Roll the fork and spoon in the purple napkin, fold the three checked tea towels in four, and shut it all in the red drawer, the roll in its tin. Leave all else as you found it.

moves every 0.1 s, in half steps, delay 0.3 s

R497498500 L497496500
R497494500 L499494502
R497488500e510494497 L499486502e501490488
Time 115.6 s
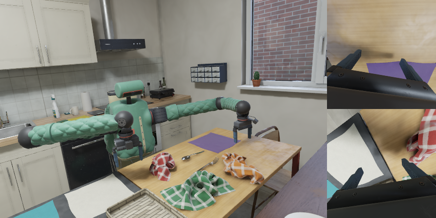C513 R450613479500600500590500544110e326575496 L619632564500600500410500456110e616594689

R498478503e508484496 L497476500e501480488
R498468503e509474494 L496466502e502470487
R497460500e509466494 L496460502e501462488
R497454500e511462495 L497452500e502458487
R497446500e511458495 L497444500e500456486
R497446500e511458495 L497444500e502454487
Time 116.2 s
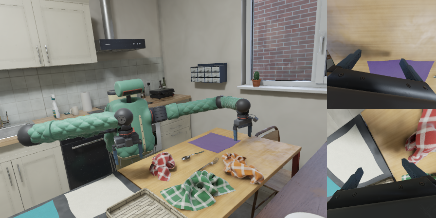C513 R451609479500600500590500544110e326571496 L619627564500600500410500456110e616591689

R497450500e510458497 L499448502e502454487
R496458502e510464497 L497458500e502460487
R497460500e511468495 L497460500e502464487
R497462500e509468494 L497460500e502464487
R499458502e509462494 L497456500e501458488
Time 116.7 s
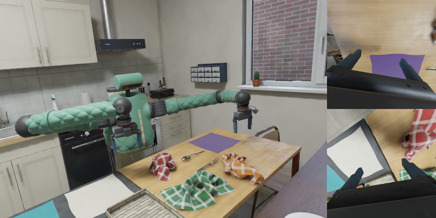C513 R450596479500600500590500544110e326559496 L619615564500600500410500456110e616579689

R498456503e511460495 L496454502e501456488
R496456502e511462495 L498454503e502458487
R497456500e511462495 L499454502e502458487
R497458500e511462495 L497456500e502458487
R497456500e511462495 L497454500e502458487
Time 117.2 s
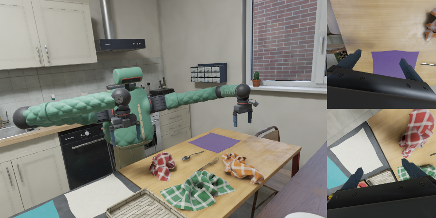C513 R451586479500600500590500544110e326548496 L619604564500600500410500456110e616568689

R497456500e511464495 L497456500e502458487
R496458502e511464495 L497458500e502460487
R496460502e511466495 L496458502e502460487
R497460500e511466495 L497456500e502460487
R497460500e511466495 L497458500e503462485
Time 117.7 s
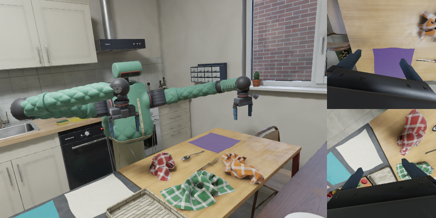C513 R451576479500600500590500544110e326537496 L619594564500600500410500456110e616557689

R496460502e511466495 L497458500e502462487
R496460502e511466495 L496458502e502462487
R497460500e511466495 L496460502e502462487
R497462500e512468494 L497460500e503462485
R497458500e512464494 L497456500e503458485
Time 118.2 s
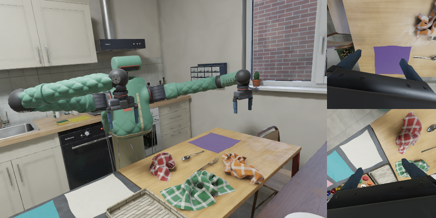C513 R450565479500600500590500544110e326526496 L619583564500600500410500456110e616546689

R496460502e511460495 L497458500e502456487
R496468502e511466495 L496466502e502460487
R496474502e511476495 L496474502e502470487
R497484500e512488494 L497482500
R497494500
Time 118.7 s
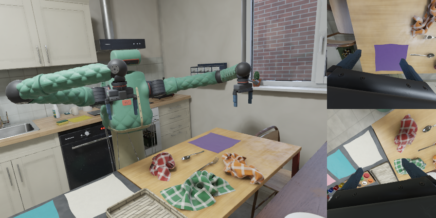C513 R451554479500600500590500544110e326516496 L619572564500600500410500456110e616536690

hold
hold
hold
hold
B500503503
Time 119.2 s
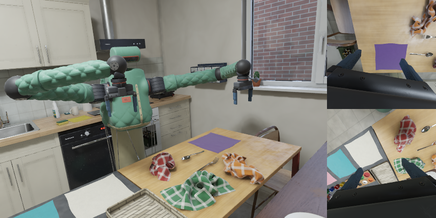C513 R451551479500600500590500544110e326512496 L619569564500600500410500456110e616531690

B498511513
B495523527
B493533539
L512502514 B492540547
B491543551
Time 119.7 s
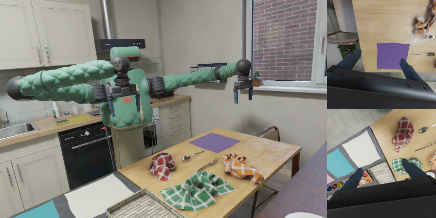C513 R457552481500600500589499546110e330512495 L623568570500600501411501454110e617531694

B492540547
B494533539
B496522527
B498509512
hold
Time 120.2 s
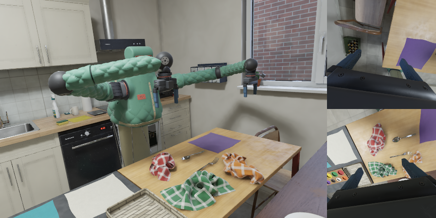C513 R506550506499600499580501561110e375512496 L654570622499600500421499439110e624531740

hold
hold
hold
hold
hold
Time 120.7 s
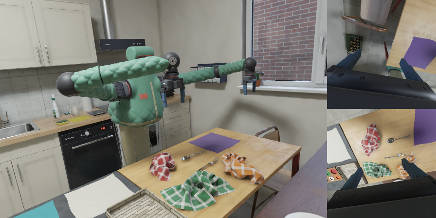C513 R511552508500600500578500563110e386513498 L656568630500600500422500437110e625531752

hold
hold
hold
L485502492500504500500
L471508483500510500495
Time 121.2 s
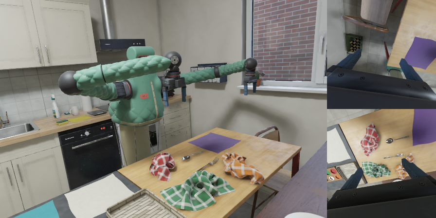C513 R513551510500600500577500563110e387512498 L658569632500600500423500437110e625531753

L461510473500514500500
L453512464500518500490
L437518452500524500500
L423520443500528500495e518494444
L419522438500530500500e518492439
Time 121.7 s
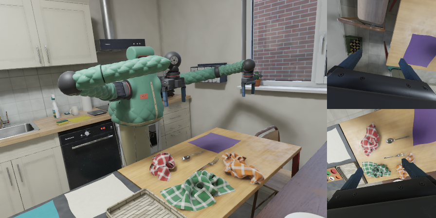C513 R512551510500600500578500563110e387512498 L652571627500600500419500442105e626531751

L419524438500530500495e518496436
L420526442500528500500e517498434
L420524442498528501495e516496430
L419524441498530501500e515496423
L420524440500530500495
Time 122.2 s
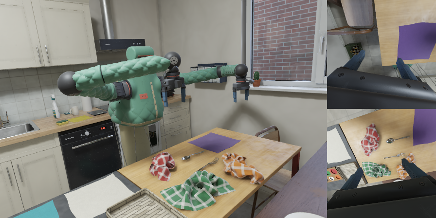C513 R512551509500600500578500563110e387512498 L632578611500600501406500466090e629530739

L419524438499530498500
L419522438500530500495
L422524441500530500500e509502410
L420524442498530501495e506504410
L420524442498530501500e503508407
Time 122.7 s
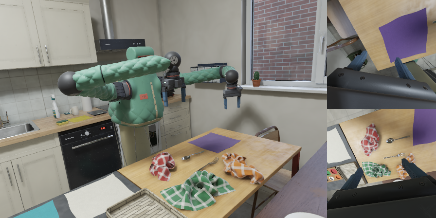C513 R512551509500600500578500563110e387512498 L613585596500600500400500491080e632530722

L420524440500530500495e501506404
L422524441500528500500e495508398
L422524441500528500495e494512402
L422524441497530500500e490514400
L420524442497530500495e485516398
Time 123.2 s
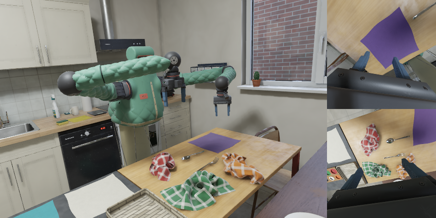C513 R512551509500600500578500563110e387512498 L589593579500600501402500522065e633530699

L423524443500528500500e484514403
L423526443500528500497e478516399
L431530449500526500500e479520412
L438538453498522501497e476530415
L442542458498518501500e477530425
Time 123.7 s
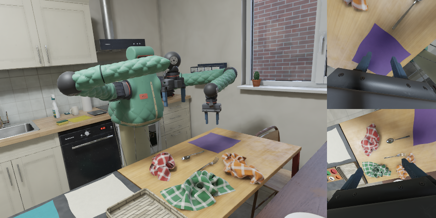C513 R512551509500600500578500563110e387512498 L571600564500600500411500545055e630532675

L443540459498518501497
L442542458500518500500
L443538457499518498497
L440542456499518498500
L442540458498518501500e465530430
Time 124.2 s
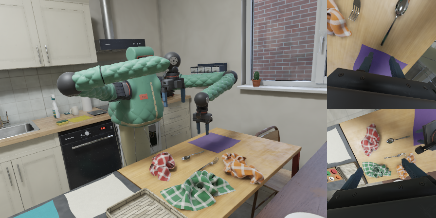C513 R512551509500600500578500563110e387512498 L552612549500600501423500563046e624537654

L450536464498516501500e467524438
L461528471498514501497
L472520480500510500500
L480512486500506500500
L489506494
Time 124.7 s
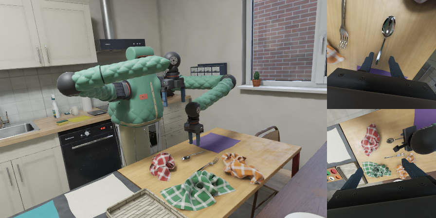C513 R512551509500600500578500563110e387512498 L537623538500600500434500575040e615543636

hold
hold
hold
hold
hold
L501494507499502498500
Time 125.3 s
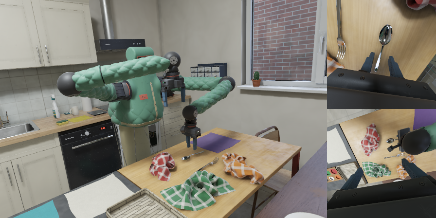C513 R512551509500600500578500563110e387512498 L533626535500600501437500577040e612546631

hold
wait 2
L503506503500500500497
L503516503500500503495
L503524503
L503528503500500500497
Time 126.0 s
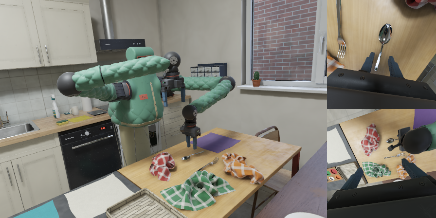C513 R512551509500600500578500563110e387512498 L533625536501600500437500578040e612545631

L504532505
L502530506500502500500
L501526504
L503518503e496514495
hold
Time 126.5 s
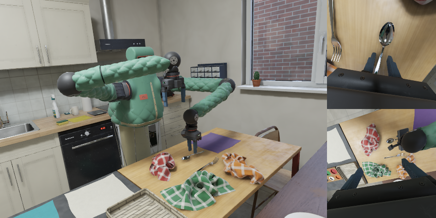C513 R512551509500600500578500563110e387512498 L534633536500600500437500578032e612550631

L500500503498500501497
L498498504498500501497
R501496504
hold
hold
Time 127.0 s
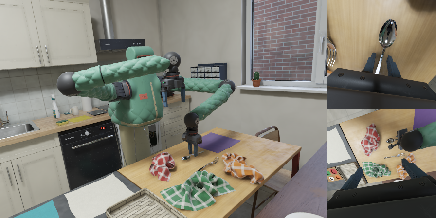C513 R512551509500600500578500563110e387512498 L535637536499600500438499578032e612552631

hold
L500498503
L500500503
L500502503
L500502503
L500502503
L500502503
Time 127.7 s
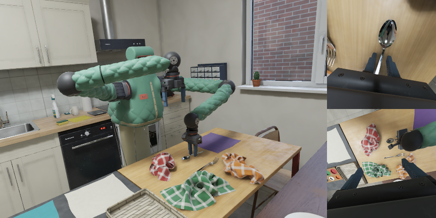C513 R512551509500600500578500563110e387512498 L534638536499600500438499578029e613552632

L500502503
L500502503
L500502503
L501502502
L501502502
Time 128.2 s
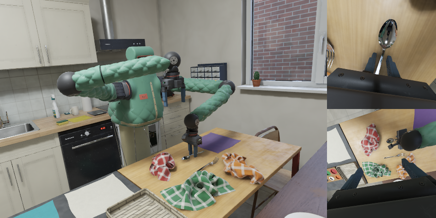C513 R512551509500600500578500563110e387512498 L534639536499600500438499578029e612553632

L500498503
hold
hold
hold
hold
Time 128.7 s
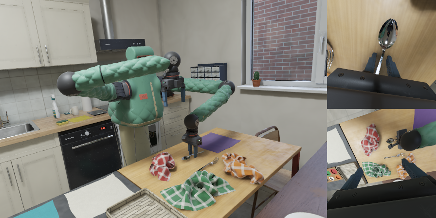C513 R512551509500600500578500563110e387512498 L534639536499600500438500578029e612553632

hold
L503496503
L503494503
hold
hold
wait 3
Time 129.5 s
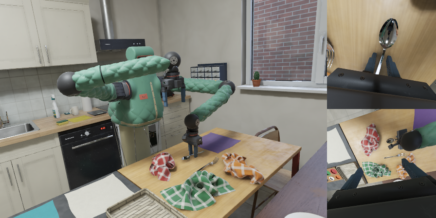C513 R512551509500600500578500563110e387512498 L535639536499600500438499578029e613553632

L498496501
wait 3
L500498503500500500494
hold
hold
L500496503499500498494
hold
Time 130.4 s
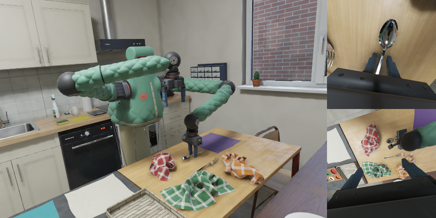C513 R512551509500600500578500563110e387512498 L535639536499600500438499578027e612553632

L500496503500500500494
hold
L500498503500500500497
hold
L500498503500500500497
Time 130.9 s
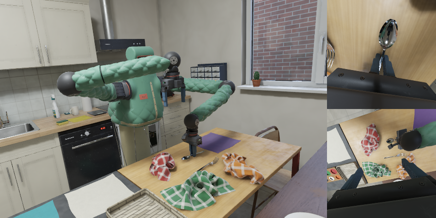C513 R512551509500600500578500563110e387512498 L535639536500600500438500578011e612553631

hold
hold
L500498503500500500504
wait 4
L500490506
L502480509
L505472512
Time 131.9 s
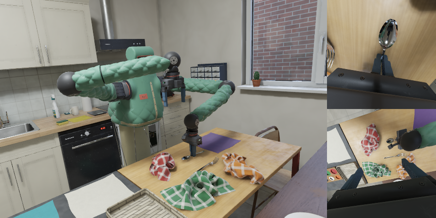C513 R512551509500600500578500563110e387512498 L535639536500600500438500578006e612553631

L505468514
L507458517
R503500503500502500494 L513454523
R513520499500514500500 L526466541e522486537
R523540496500526500488 L538486562e530494556
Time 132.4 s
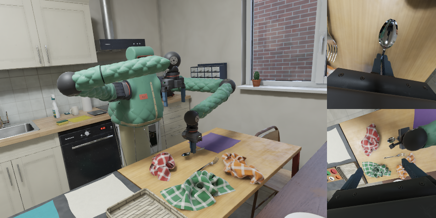C513 R512551509500600500578500563110e387512498 L535633538500600500438500578006e614551633

R530548495500532500500 L546494571e533498565
R530550495500532500494 L546496574e531498566
R527548492499532498500e534522494 L545494570
R526550490499534498494 L544494571
R526546493497532500500 L544492571
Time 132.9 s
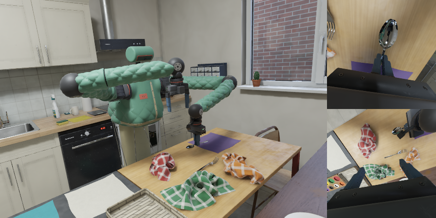C513 R517560508500600500588500547092e391514497 L544628552500600500438500578006e621546646

R527556495500532500494 L545500575
R532548494500532500500 L548494573
R530548495500532500494 L542496567500498500500
R530552498500534500500 L532502552
R528552499499534498494e543518497 L519506537
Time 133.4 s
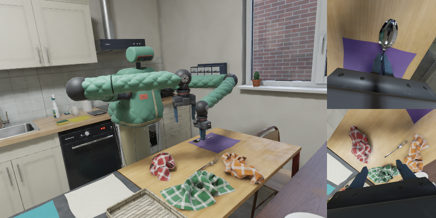C513 R524574505500600500598500518080e397518495 L557627570500600500438500578006e629544668

R527550500499534498500 L512508526
R528552499500534500494 L512510526
R528552499500534500500 L512510526
R531552502499534498494 L514508528
R530554501499534498500 L514508528
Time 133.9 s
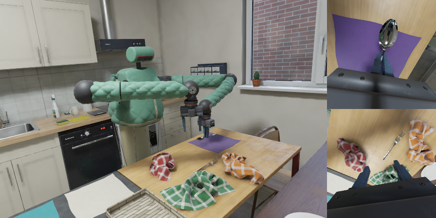C513 R533589504500600500599500487062e406523494 L564629581500600500437500578006e633545683

R528550499500534500494 L514508528
R528552502500534500500 L512508526e502502520
R528552502499534498495 L511510525
R523550501499532498500 L506510516
R517550501500530500496 L501512507
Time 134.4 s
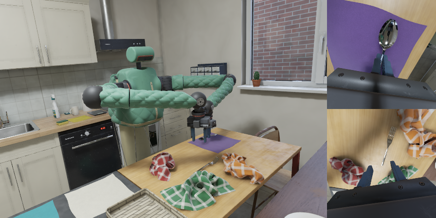C513 R540602503500600500591500459050e415529494 L568632588500600500437500578006e634547692

R516548500500530500500 L497512500
R514546501499530498497e532526504 L497512500
R511538501499526498500e530524503 L497510500
R510530502500520500500e531522505 L497508500
R507524502500516500500 L496504501
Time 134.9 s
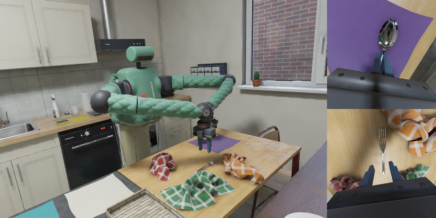C513 R547618503499600500573500432038e423536494 L570636591500600500437500578006e634548695

R504518502500512500500 L497504503500498500500
R502502499
R497502500500502500497
R497498500499500498497
hold
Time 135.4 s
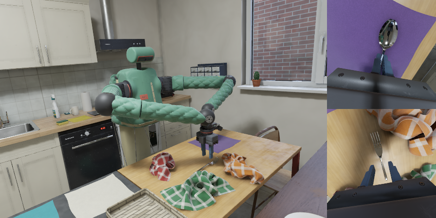C513 R550625503499600500561500421038e427539495 L570638591500600500437500577006e634550695

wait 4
R496494501 L496498498
hold
R496496501
L496496501
hold
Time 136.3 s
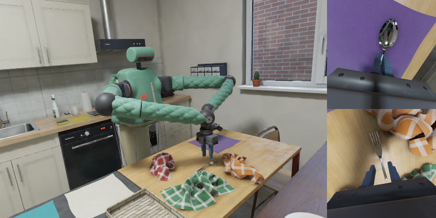C513 R550625503500600499561500421035e427539495 L570638591500600500437500577006e634550695

L497496500500500500510
L497498500500500500503
L498498501500500500510
Le499496490
hold
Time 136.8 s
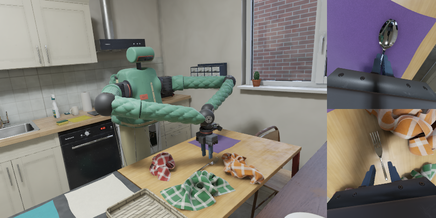C513 R550625503500600499561500421035e427539495 L569638591500600500437500577006e634550694

L497496500
L497498500499500498508
L497496500
hold
hold
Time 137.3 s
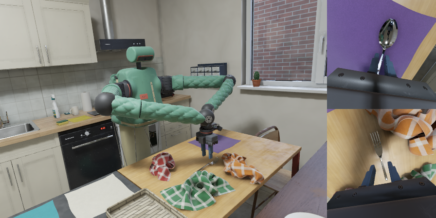C513 R550625503500600499561500421035e427539495 L569638591499600500437500577016e634549694

hold
R497500500 L498492501
R496506498 L498484501
R494510500 L500478503
R494510500502500499497 L501476502
R493514498502498499500 L501470502
